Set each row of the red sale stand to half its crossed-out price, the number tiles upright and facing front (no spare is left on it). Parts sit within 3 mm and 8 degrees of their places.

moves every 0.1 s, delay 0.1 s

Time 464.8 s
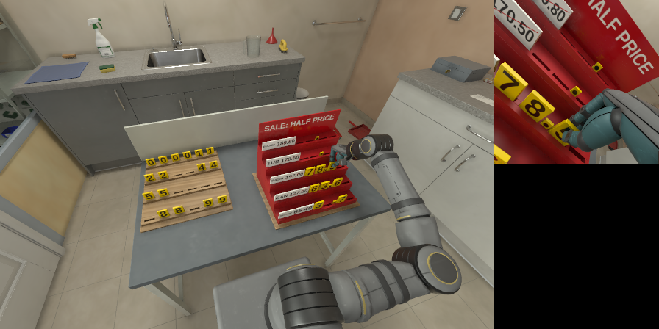C546 R584636387501600505478495597002t513529605i518543606m504545605e594611284 E483546

hold
hold
R499501501t501503499i500499499m500499499
Rt500499500i500501500m500499500
Rm500501500
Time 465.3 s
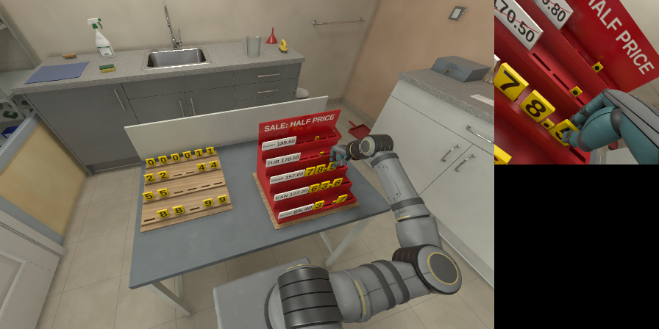C546 R584636387501600505478495597003t513528605i518543606m504544605e594611284 E483546

Rt500499500i500503501m500502500
R500499500t500499500i500504501m500503500
R500498499t500498500i500506501m500504500
R500495499t500494500i500512500m500508500
R500493499t500496500
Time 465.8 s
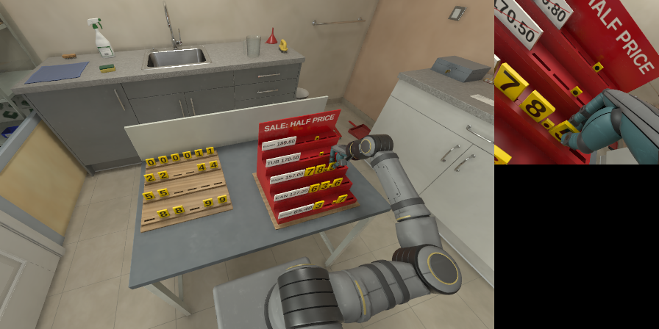C546 R584636386501600505478495597008t512525605i517545606m504548605e594611284 E483546

R500487500t500499500i500510500
R498483499t500502500i500503499e500495502
R490482497
R480485494
R468490490i500499500
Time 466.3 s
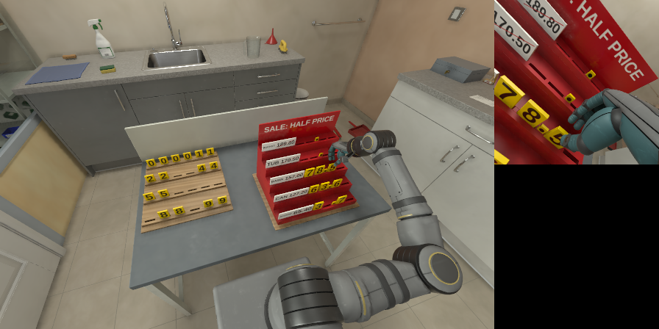C546 R583631385500600505478496597018t512524605i518555606m504554605e594611284 E483546

R459492487e501495493
R451495484501500500500e501496492
R446497483e501496492
R441499481501499501500e500494496
R438501480e500495499
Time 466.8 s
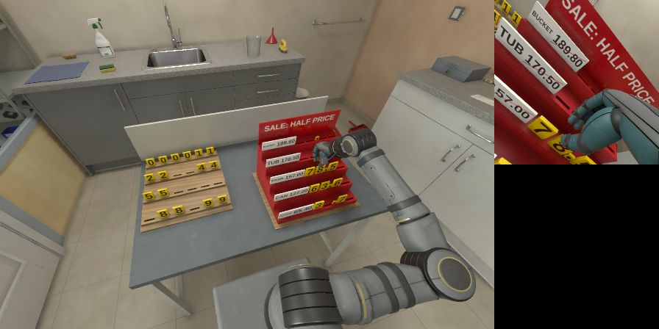C546 R563627379501600506478494597017t512524605i517554606m504554605e595607281 E483546

R435503480501498501500e499493503
R434504480e498490508
R434506480501499501500e496489514
R434507481501499501500e495488519
R434509481501499501500e492487525
